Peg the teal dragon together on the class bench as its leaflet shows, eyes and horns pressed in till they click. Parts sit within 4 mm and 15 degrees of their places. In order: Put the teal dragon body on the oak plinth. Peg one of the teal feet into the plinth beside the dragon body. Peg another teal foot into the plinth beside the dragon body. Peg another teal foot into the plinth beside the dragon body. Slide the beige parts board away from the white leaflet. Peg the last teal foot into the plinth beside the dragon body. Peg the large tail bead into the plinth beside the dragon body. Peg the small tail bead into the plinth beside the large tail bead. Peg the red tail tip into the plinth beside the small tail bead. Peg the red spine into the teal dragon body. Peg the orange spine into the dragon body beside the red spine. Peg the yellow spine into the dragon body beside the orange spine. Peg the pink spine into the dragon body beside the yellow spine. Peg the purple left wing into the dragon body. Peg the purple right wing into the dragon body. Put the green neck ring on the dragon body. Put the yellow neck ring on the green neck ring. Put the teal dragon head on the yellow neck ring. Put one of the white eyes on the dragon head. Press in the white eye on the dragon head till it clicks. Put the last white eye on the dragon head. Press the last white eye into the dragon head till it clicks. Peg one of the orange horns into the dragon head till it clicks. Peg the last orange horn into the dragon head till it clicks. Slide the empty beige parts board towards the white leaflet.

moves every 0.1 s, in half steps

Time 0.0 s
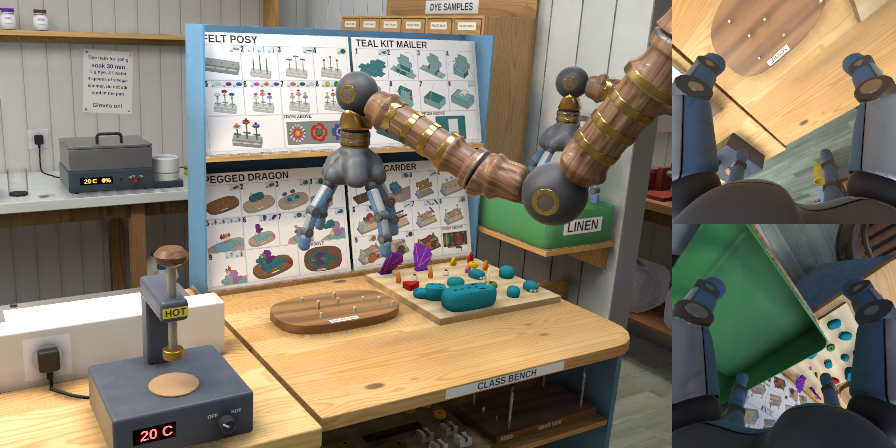C515 R650592723500600500419500442195t500390679i609500679m500609679r391500679e741529672 L509594602500600500581500558195t500610679i610500679m500390679r390500679e594558552

R500498497 L502498499
Ri503500499r497500499
Ri513500494r487500494
Ri523500489r477500489
Ri526500486r474500486
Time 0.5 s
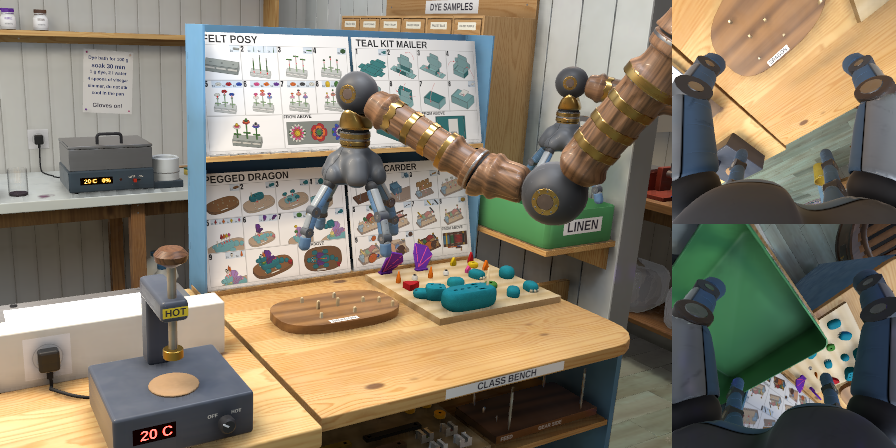C515 R649592723500600500419500442195t500390679i625500672m500609679r375500672e741529672 L509594602500600500581500558195t500610679i610500679m500390679r390500679e594558552

Ri522500486r478500486
Ri516500488r484500488
hold
hold
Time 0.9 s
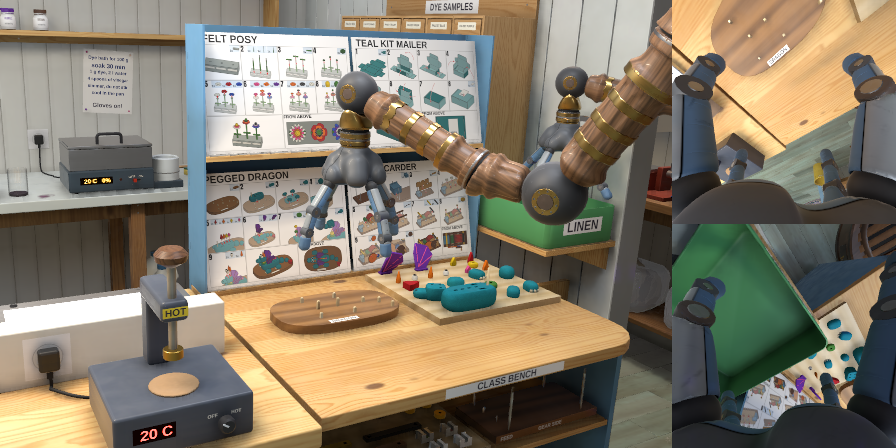C515 R649592723500600500419500442195t500390679i645500658m500609679r355500658e741529672 L509594602500600500581500558195t500610679i610500679m500390679r390500679e594558552

R503496497t500501500 L500496497
R505490496t500506500m500494500 L493484498501500502500e509488535
R503482495t500511500m500489500 L493480498e526478567
R503478495500498500500t500512500m500489500 L508486501e533476572
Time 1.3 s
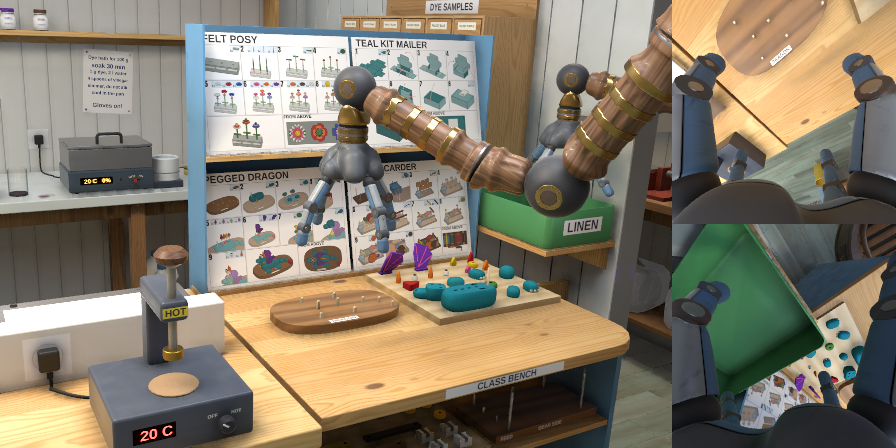C515 R650589723500600500419500441183t500399679i646500658m500601679r354500658e742529673 L508591602500600501581500558195t500610679i610500679m500390679r390500679e597556559

R506478495t500509500m500489500 L511488498497500500500e522482550
R505478493t500506500m500489500 L506484498497500500500e506486532
R503472492500498500500t500505500m500489500 L500474497e507478542
R505464490t500505500m500489500 L499456498e516458571
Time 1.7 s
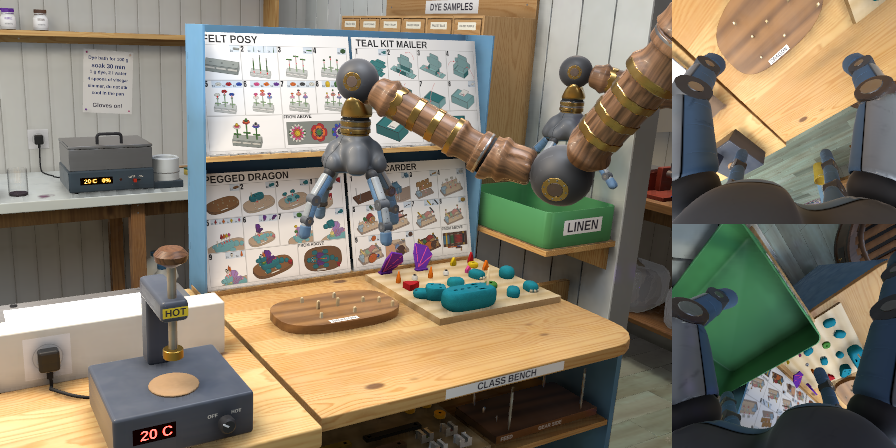C515 R651584722500600500420500440161t500408679i646500658m500588679r354500658e743528673 L508587602500600500581500558195t500610679i610500679m500390679r390500679e601553568

R506458489500498500500t500507500m500489500 L502444499e518446585
R508452488500498500500t500507500m500489500 L503428500e516432592
R508446488500496500500t500508500m500489500e511460525 L503412500e511418596
R509442487t500508500m500489500e520434538 L503402500e506408593
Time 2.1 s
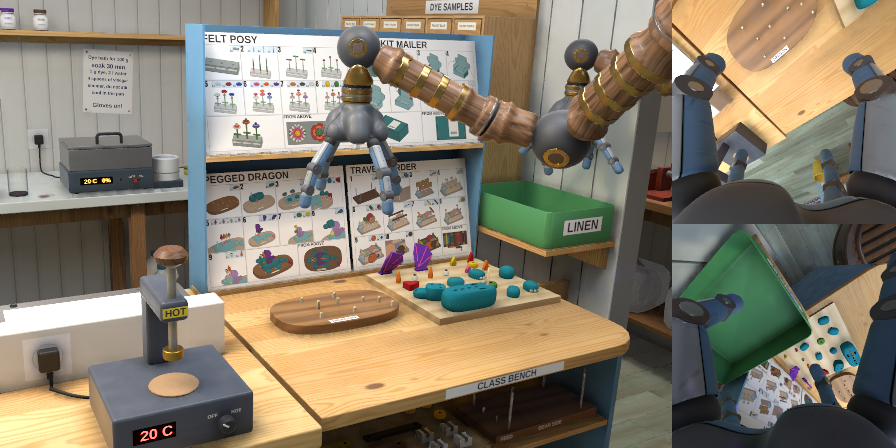C515 R652573720500600501421500439139t500417679i646500658m500575679r354500658e746523676 L509570602500600501581499558195t500610679i610500679m500390679r390500679e605540587

R511442485499496498500t500508500m500489500e521424540 L503400497e501406581
R509440487497496500500t500508500m500488500e519424537 L502398499e498406571
R508440485498496501500t500508500m500488500e515432529 L500400497e493406562
R508440485t500508500m500488500e514434525 L499400496e490406553
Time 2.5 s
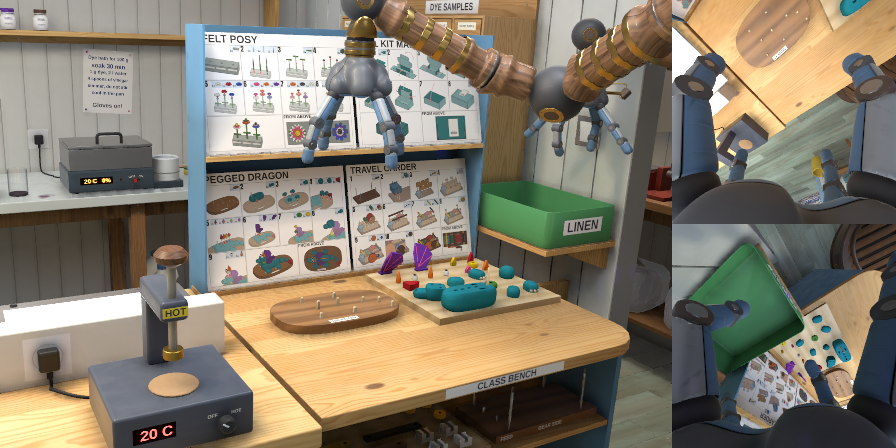C515 R654561717500600501423501436116t500427679i646500658m500562679r354500658e752508683 L509549602500600501581500558195t500610679i610500679m500390679r390500679e606520603

R508440485497496500500t500509500m500487500e510434523 L499400496e491402548
R507440486t500511500m500487500e508430522 L497406497e494398545
R508442485500498500500t500512500m500488500e506442516 L497416497e498398541
R509440487500496500500t500512500m500494500e502456511 L500430497e501410531
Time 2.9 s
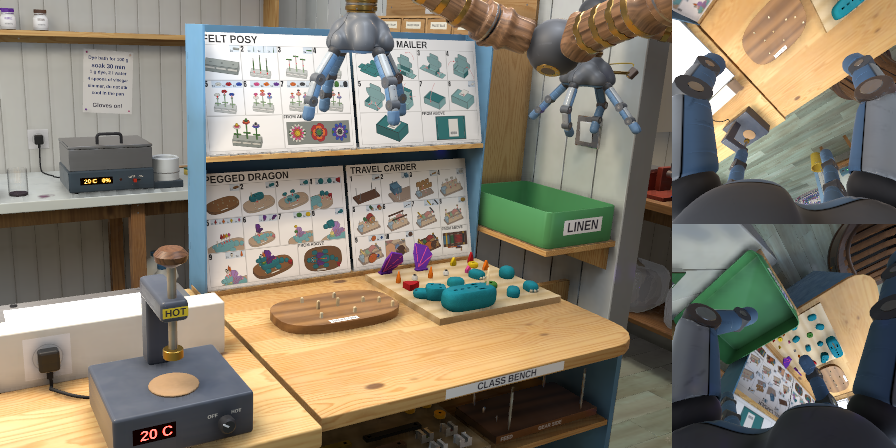C515 R656548714500600501424501435088t500440679i646500658m500547679r354500658e756494687 L509530602500600501581499558195t500610679i610500679m500390679r390500679e605499612

R508440485t500513500m500496500e503442513 L500446497e504426523
R504458489497498500500t500513500e500446513 L499466496e500452513
R500482494t500504499m500493498e492476507
Rt500501500m500499500e491496502 L497498497
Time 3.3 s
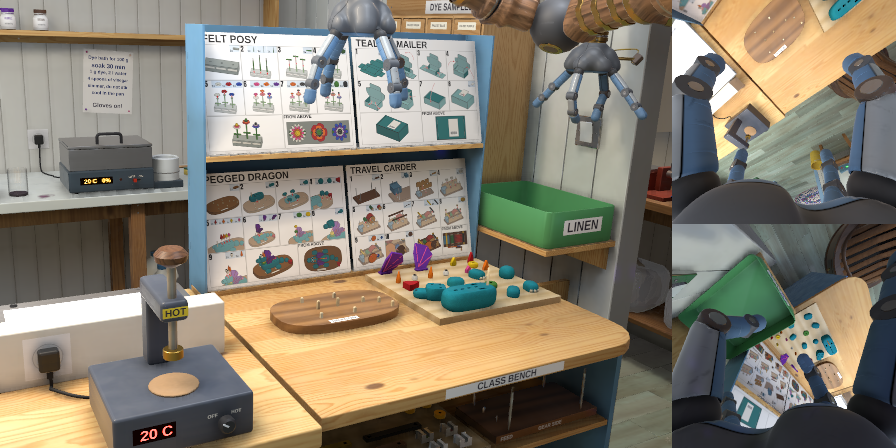C515 R657541713500600500425500434072t500452679i646500658m500543679r354500658e758484689 L509524602500600500581500558195t500610679i610500679m500390679r390500679e606488616

Rt500503500
R499500496
hold
R502496493m500501500
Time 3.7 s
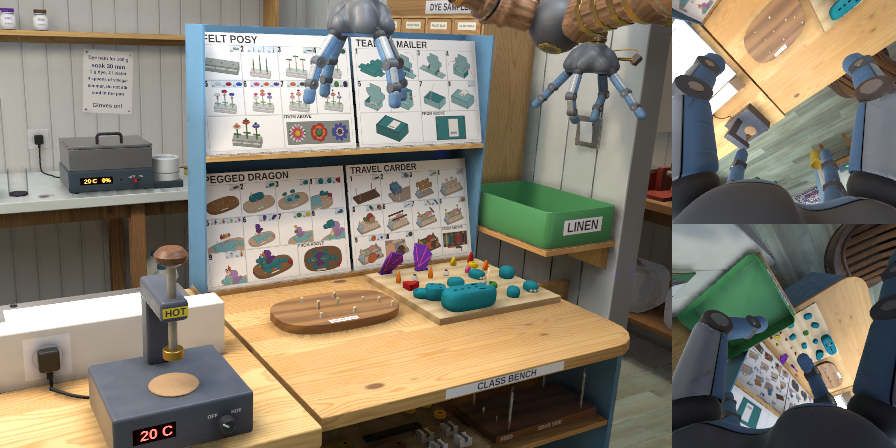C515 R657541713500600499425500434069t500455679i646500658m500544679r354500658e758484689 L509524602500600500581500558195t500610679i610500679m500390679r390500679e606488616

R501496492 L501498492
hold
hold
R499498496 L499500496
hold
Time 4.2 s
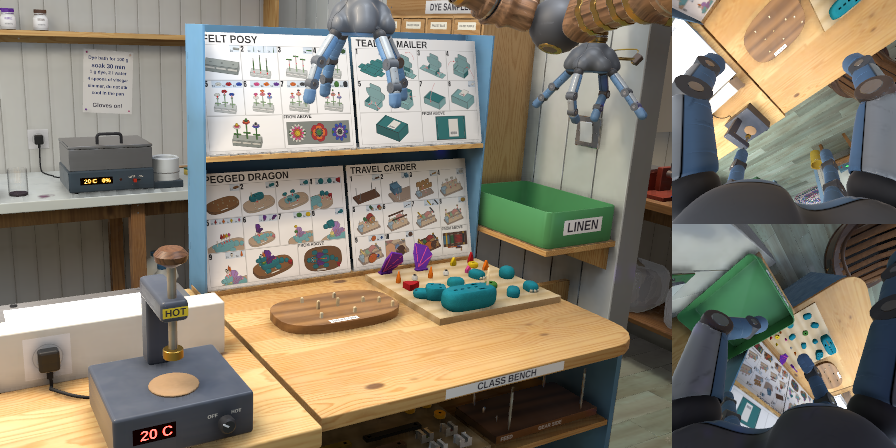C515 R657541713500600500425500434070t500455679i646500658m500545679r354500658e758484689 L509524602500600500581500558195t500610679i610500679m500390679r390500679e606488616

hold
R502504496e493508501 L500504494e496506498
R502516496e493520501 L499518496e496520498
R499532496e491534502 L499534496e496532498
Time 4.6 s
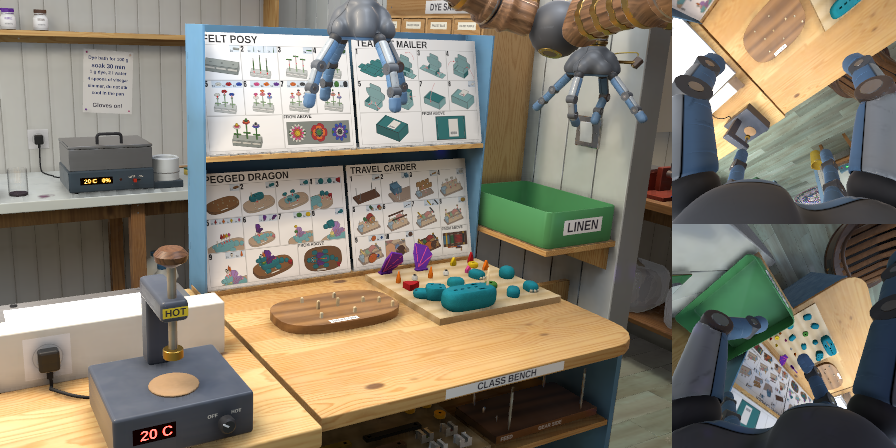C515 R657544712500600500425500434070t500455679i646500658m500545679r354500658e759486689 L509527601500600500581500558195t500610679i610500679m500390679r390500679e606490616

R497544497e491542502 L500544497e497542500
R499548498e493548501 L499550498e499546498
R500542497e493544501 L499544496e496544498
R500540494e493542501 L500540494e496542498
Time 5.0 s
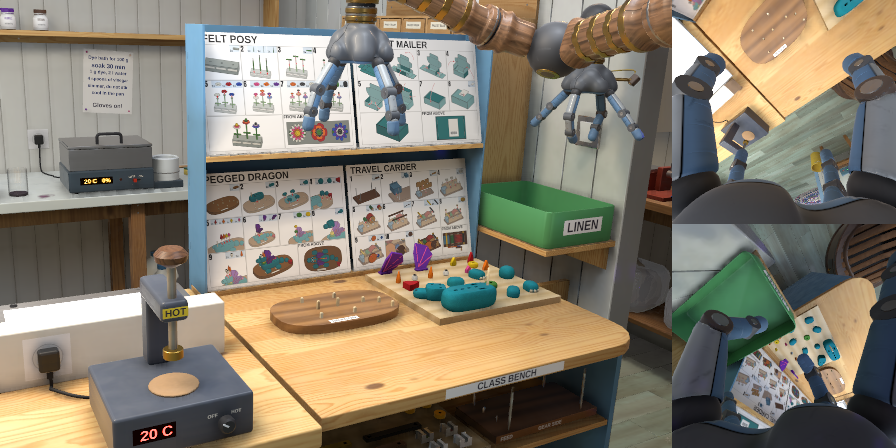C515 R657555713500600499425500434070t500455679i646500658m500545679r354500658e758496689 L509537601500600500581500558195t500610679i610500679m500390679r390500679e606500616

R500538494e493542501 L500538494e497540500
R499538496e491542502 L500540497e497540500
R500538497e491542502 L500540497e496542498
R500536497e491542502 L499540496e496540498
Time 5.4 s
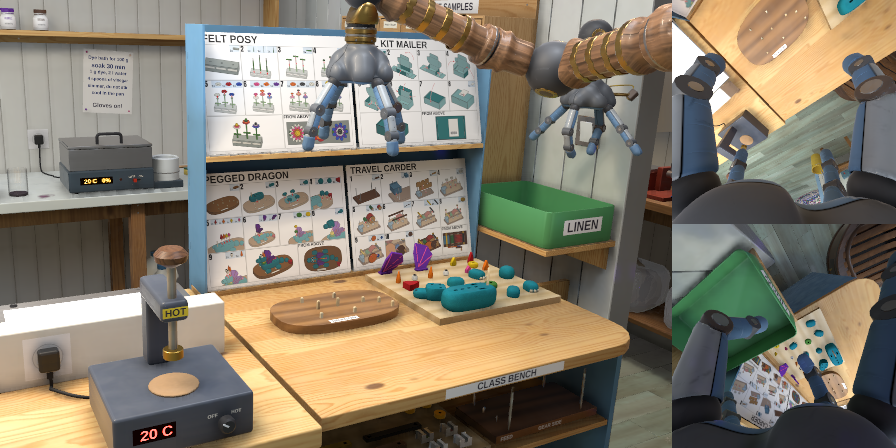C515 R657564713500600500425500434070t500455679i646500658m500545679r354500658e758505689 L509547601500600500581500558195t500610679i610500679m500390679r390500679e606509616

R500536497e493542501 L499540496e496540498
R499534496e491538502 L500536497e496538498
R499526496e491532502 L499526496e494532500
R499512496e491520502 L499512496e494518500
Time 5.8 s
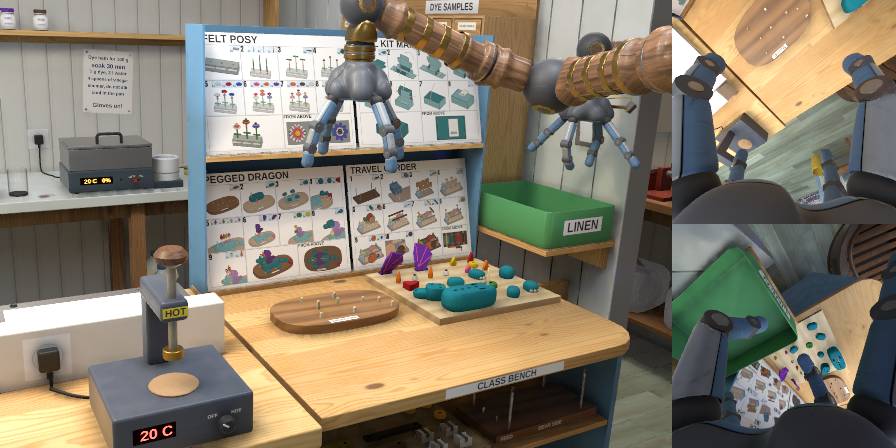C515 R657571713500600499425500434070t500455679i646500658m500545679r354500658e758513689 L509554601500600500581500558195t500610679i610500679m500390679r390500679e606517616

hold
hold
hold
hold
hold
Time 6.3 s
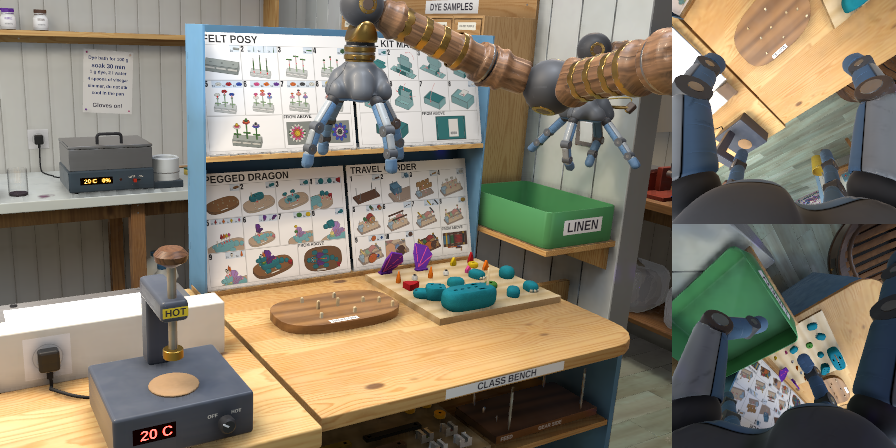C515 R657571712500600500425500434070t500455679i646500658m500545679r354500658e758514689 L509554601500600500581500558195t500610679i610500679m500390679r390500679e606518616

B501503502
B503512508
B506522515
B508532521
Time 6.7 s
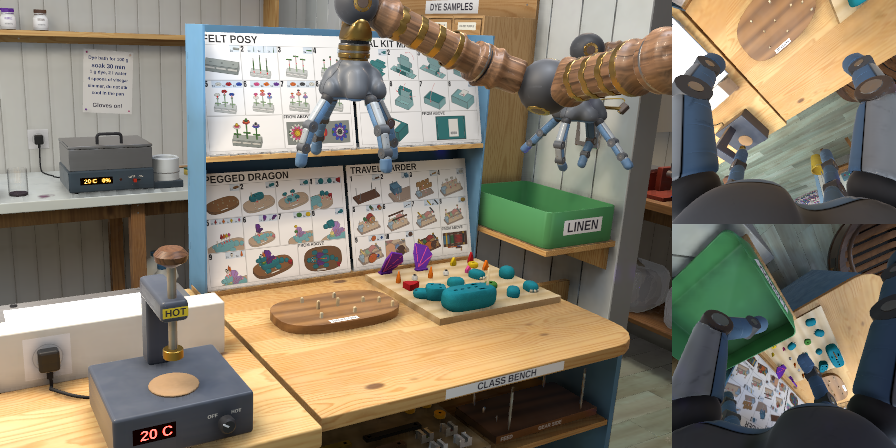C515 R649571710499600499427499432070t500455679i646500658m500545679r354500658e749514689 L504553596499600499580501560195t500610679i610500679m500390679r390500679e599518611

B510542527
B512550532
B513556536
B514560539
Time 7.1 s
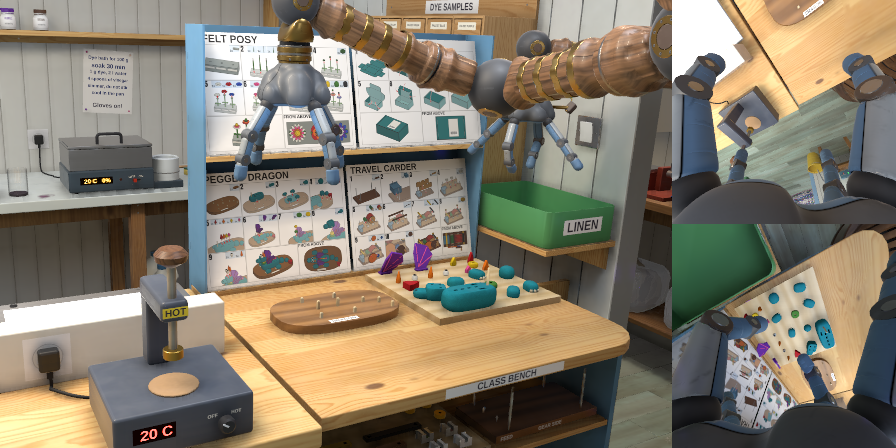C515 R610571695500600499434500425070t500455679i646500658m500545679r354500658e713514684 L476554567500600500574500568195t500610679i610500679m500390679r390500679e571518592

B514562541
B514563542
B514563542
B514561540
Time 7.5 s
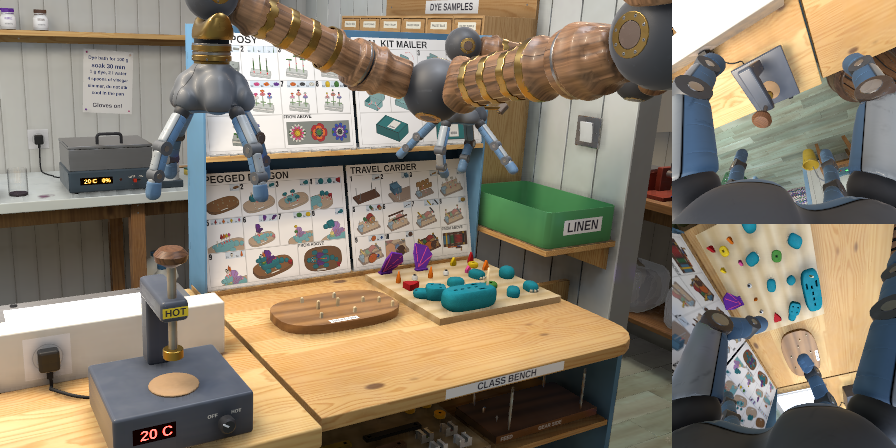C515 R564571671500600499444500417070t500455679i646500658m500545679r354500658e668514673 L448554527500600500564500577195t500610679i610500679m500390679r390500679e539518564

B513556537
B512550534
B511542529
B509534522
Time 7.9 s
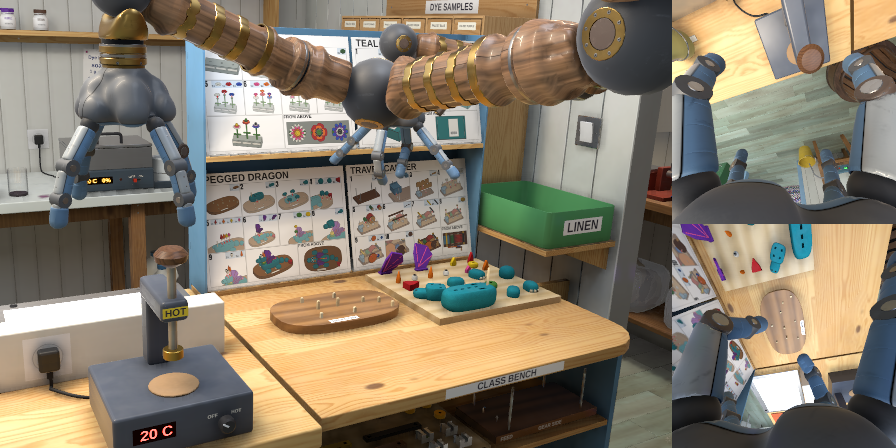C515 R528571646501600500453500412070t500455679i646500658m500545679r354500658e632514660 L428554490500600500556500583195t500610679i610500679m500390679r390500679e514518538

B506524516
B503514509
hold
hold
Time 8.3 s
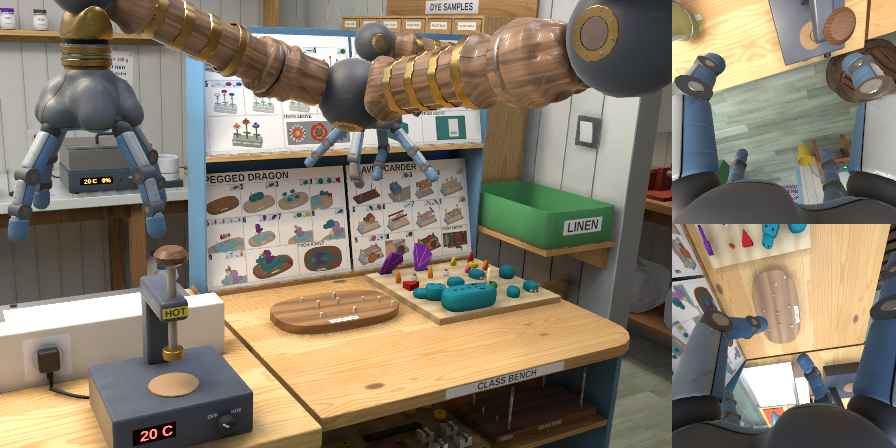C515 R518571638501600500456500410070t500455679i646500658m500545679r354500658e621514655 L423554479500600500553499585195t500610679i610500679m500390679r390500679e508518530

hold
hold
hold
hold
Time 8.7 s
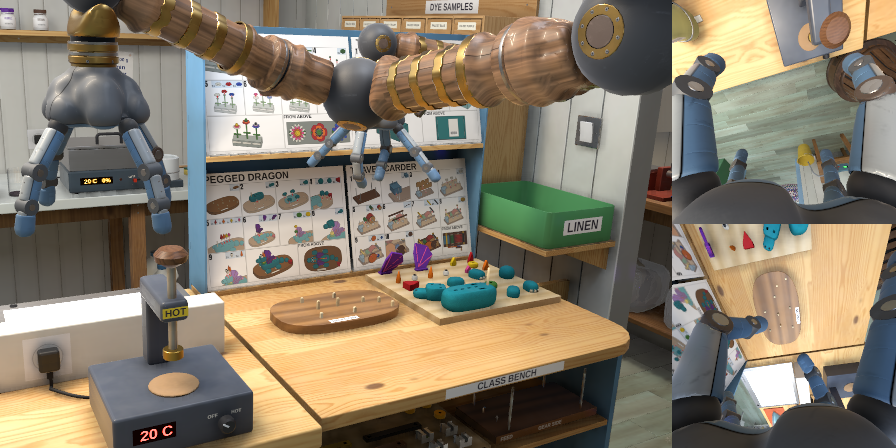C515 R519571639500600499455500410070t500455679i646500658m500545679r354500658e621514655 L423554481500600500553500585195t500610679i610500679m500390679r390500679e508518530

hold
hold
hold
hold
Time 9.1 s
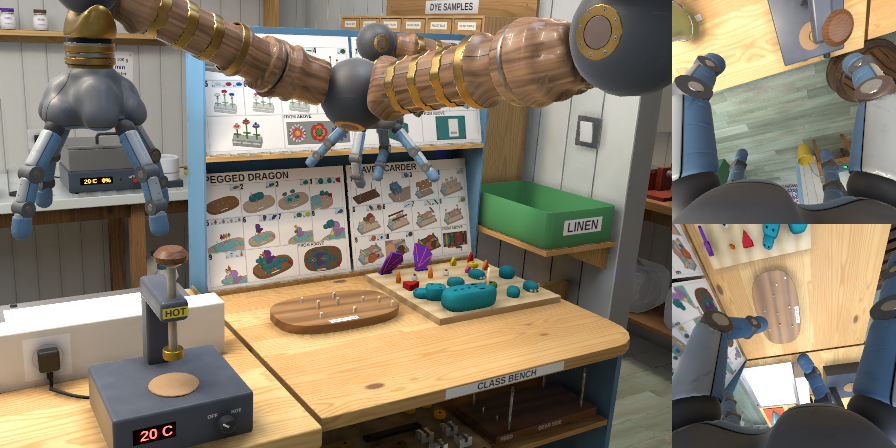C515 R519571638500600500456500410070t500455679i646500658m500545679r354500658e621514655 L423554480500600500553500585195t500610679i610500679m500390679r390500679e508518530

E495499
E476497
E445494
E412490
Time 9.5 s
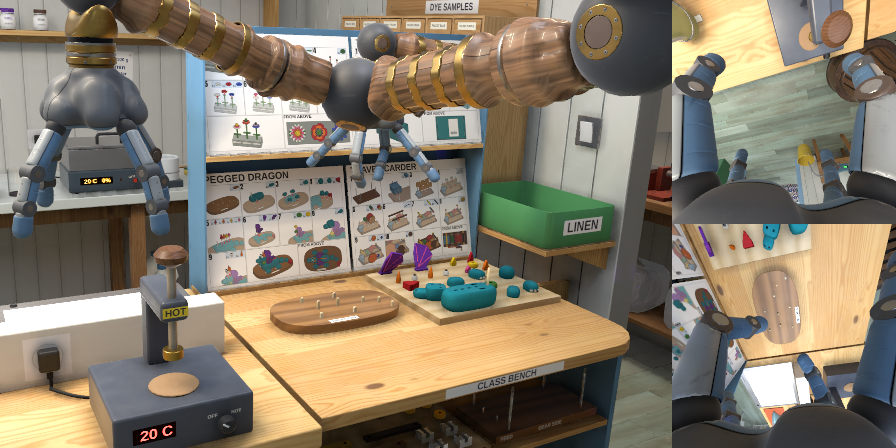C515 R519571639500600500456500410070t500455679i646500658m500545679r354500658e621514655 L423554480500600500553500585195t500610679i610500679m500390679r390500679e508518530

E385487
E370485
E369485
E383487
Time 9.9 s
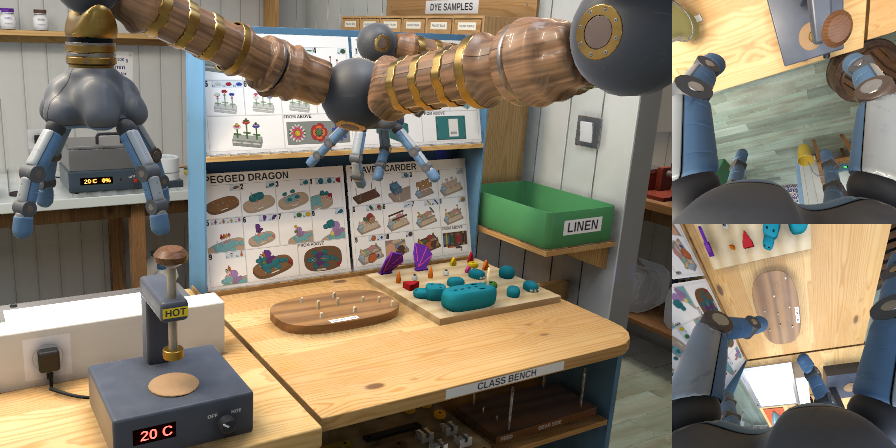C515 R519571639500600500456500410070t500455679i646500658m500545679r354500658e621514655 L423554480500600500553500585195t500610679i610500679m500390679r390500679e508518530

E411490
E446494
hold
hold
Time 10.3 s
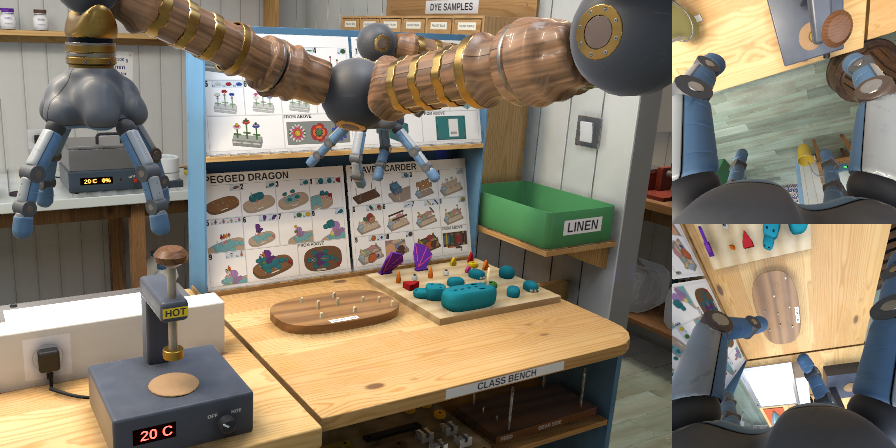C515 R519571639500600500456500410070t500455679i646500658m500545679r354500658e621514655 L423554480500600500553500585195t500610679i610500679m500390679r390500679e508518530

hold
hold
hold
hold
R521498500500494500500
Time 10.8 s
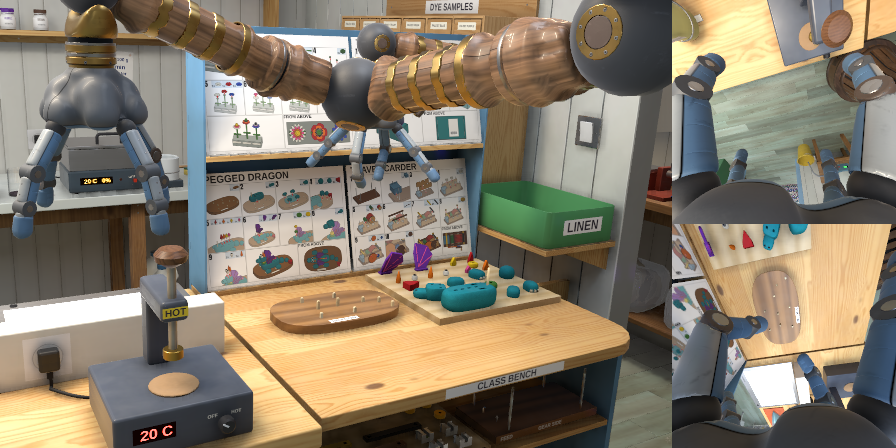C515 R519571639500600500456500410070t500455679i646500658m500545679r354500658e621514655 L423554480500600500553500585195t500610679i610500679m500390679r390500679e508518530

R544498505500488500500
R565498512500482500500
R579498514501476498500
R589498517501474498500e574500504
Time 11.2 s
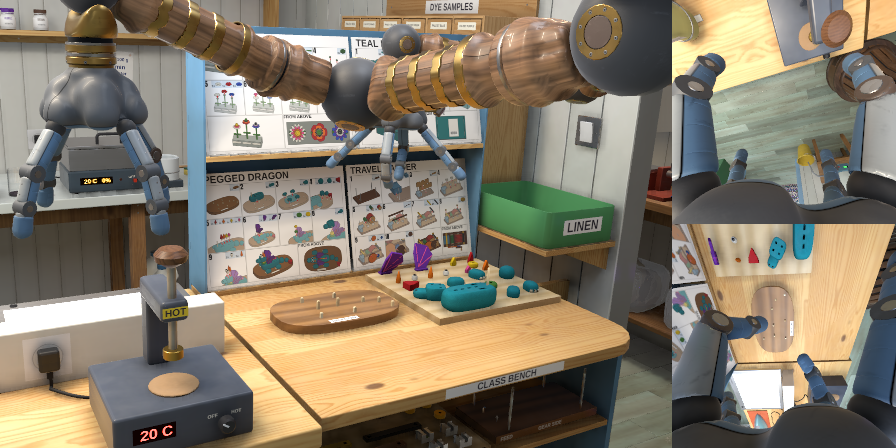C515 R534571642500600500471500404070t500455679i646500658m500545679r354500658e634515656 L423554480500600500553500585195t500610679i610500679m500390679r390500679e508518530

R595504519499472497500e579496501
R593520516499470496500
R586540514501470496500
R571560514501472498500
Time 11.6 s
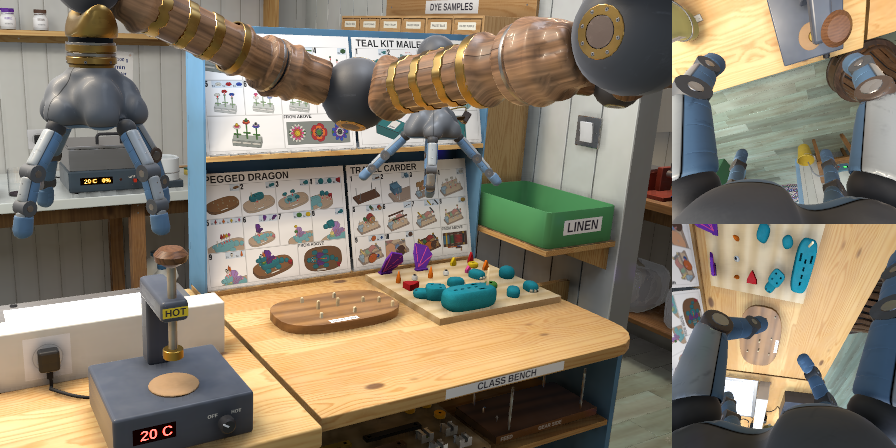C515 R554578646502600501494501400070t500455679i646500658m500545679r354500658e654517655 L423554480500600500553500585195t500610679i610500679m500390679r390500679e508518530

R560574510499472497500
R554582508499472496500e545528484
R552584508501472496500e545524484
R552582508503470499500
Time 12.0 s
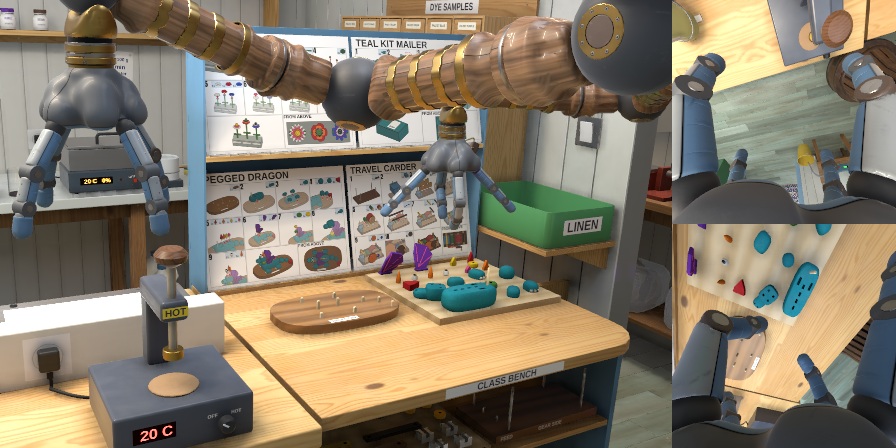C515 R565594649504600501513500401070t500455679i646500658m500545679r354500658e667524651 L423554480500600500553500585195t500610679i610500679m500390679r390500679e508518529

R552580508501470498500
R552580508501472498500
R550580507500474500500
R544570507502476501500
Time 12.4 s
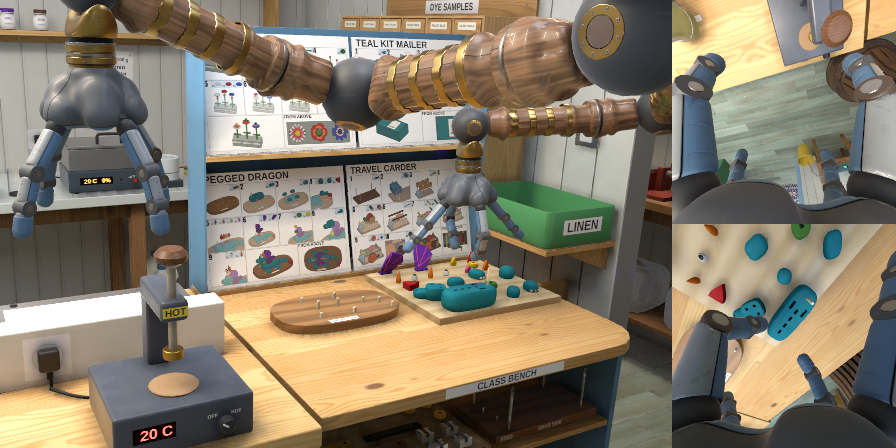C515 R577615652504600501538500407070t500455679i646500658m500545679r354500658e677530646 L423554480500600500553500585195t500610679i610500679m500390679r390500679e508518529

R538558505503480499500
R529544503501484498500
R518530502500490500500
R511514499502494501500
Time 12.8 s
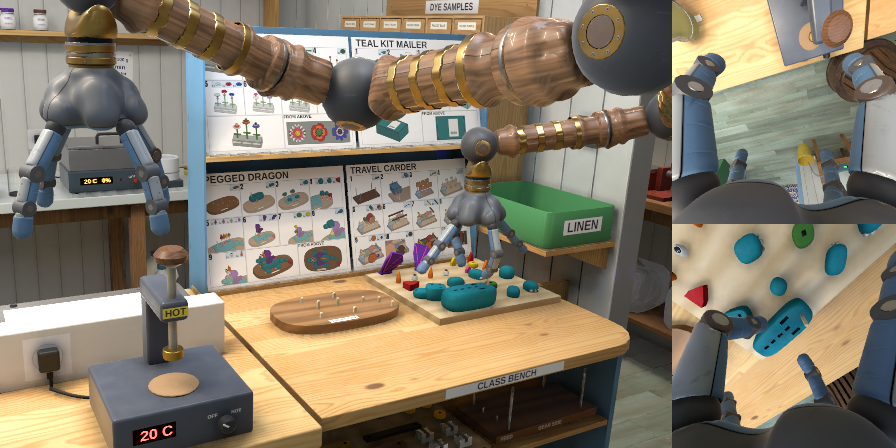C515 R583624653505600502548500412070t500455679i646500658m500545679r354500658e681532644 L423554480500600500553500585195t500610679i610500679m500390679r390500679e508518529

hold
hold
hold
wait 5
R499496497
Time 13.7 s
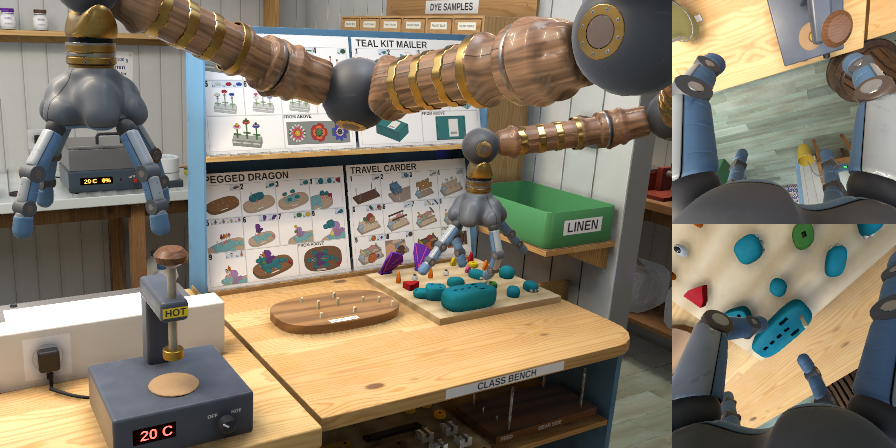C515 R583624653504600503548500412070t500455679i646500658m500545679r354500658e682532644 L423554480500600500553500585195t500610679i610500679m500390679r390500679e508518529

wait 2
R501498498
hold
R499500497
R498514493
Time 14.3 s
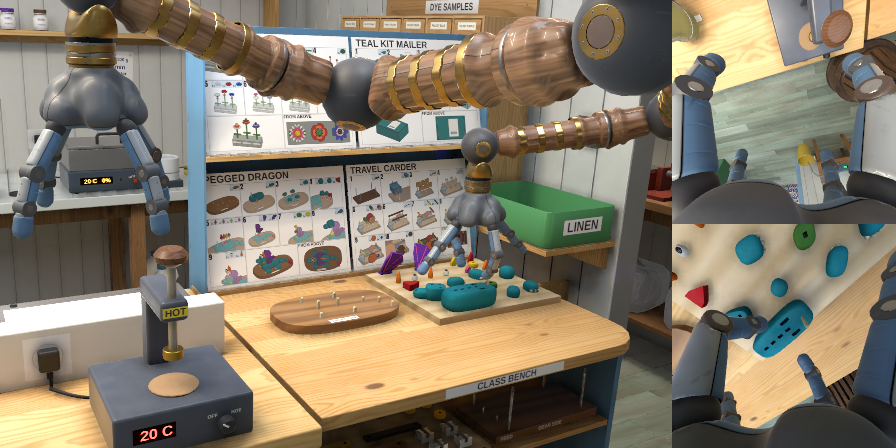C515 R583624653504600503548500412070t500455679i646500658m500545679r354500658e681532644 L423554480500600500553500585195t500610679i610500679m500390679r390500679e508518529

R497530491
R495540490
R493542489
R495544490
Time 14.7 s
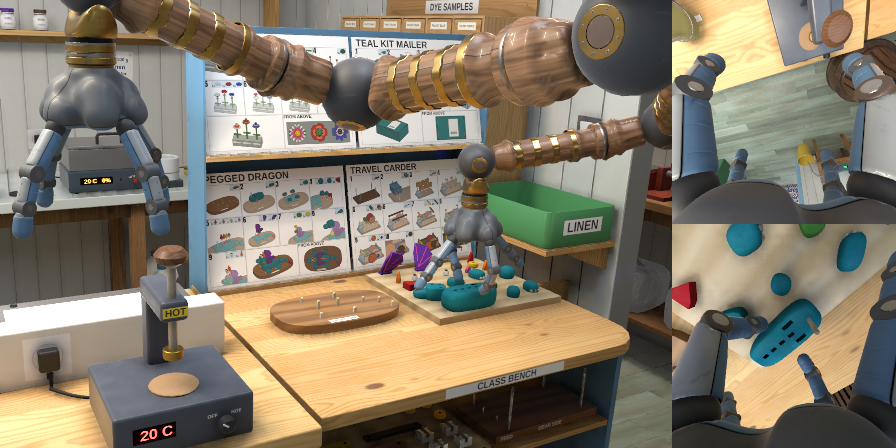C515 R581634651505600502548500412070t500455679i646500658m500545679r354500658e679537643 L423554480500600500553500585195t500610679i610500679m500390679r390500679e508518529

R498542493t500503500m500496500
R501534496t500506500m500494500
R501524496
R501512498t500506500m500494500
